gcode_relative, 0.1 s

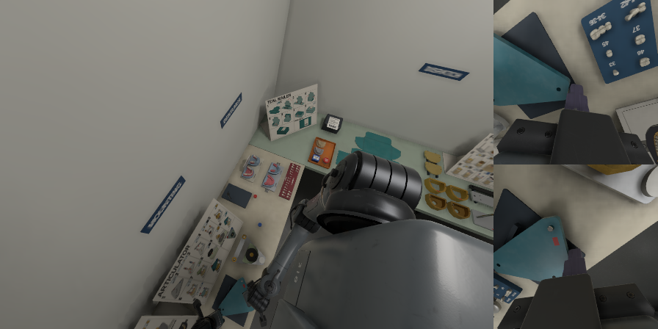R 98 70 33, 6 8 -99, -58 -81 -10, 0. L 205 219 33, -7 -7 -99, 59 80 -10, 0. Base. Camera 188 -59 1018, 21 -43 -88, -90 -43 0

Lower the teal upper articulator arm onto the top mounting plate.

T1 G91 G1 X0.7 Y1.0 Z-0.6 A0.0 B0.0 C0.0 S0.1
T2 G91 G1 X-0.6 Y-0.7 Z-0.6 A0.0 B0.0 C0.0 S0.4
